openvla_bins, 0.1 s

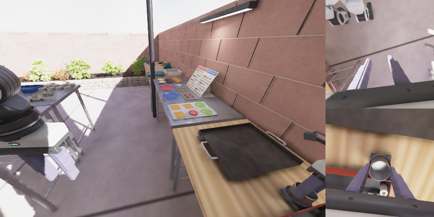R 509 297 388, 0 86 52, 98 -9 16, 55. L -278 182 303, 0 85 53, -100 2 -3, 47. Base. Camera 1378, 0 -85 -52

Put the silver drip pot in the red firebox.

128 130 129 128 128 128 99 128 128 128 128 128 128 93 128 128 128
